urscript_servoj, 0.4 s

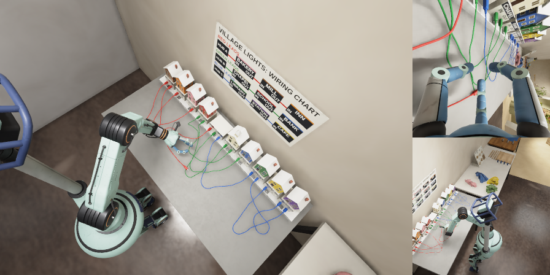R joints -28 41 113 97 -62 27, 483 37 88, 45 -72 -53, -45 -69 56, 34, tips 0 -25 146, 22 12 147, -22 13 147. Torso joints 285. Base. Camera 262 -276 1247, 27 23 -93, 74 -67 5
servoj([-0.4964, 0.7191, 1.9802, 1.6928, -1.0838, 0.4626])
rq_move(194)
set_thumb([0.000, -0.025, 0.146])
set_index([0.022, 0.012, 0.147])
set_middle([-0.022, 0.013, 0.147])
set_torso([0.285])
set_base([0.000, 0.000, 0.0000])

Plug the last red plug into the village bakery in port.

servoj([-0.5018, 0.7215, 1.9644, 1.9179, -1.1148, 0.5695])
rq_move(195)
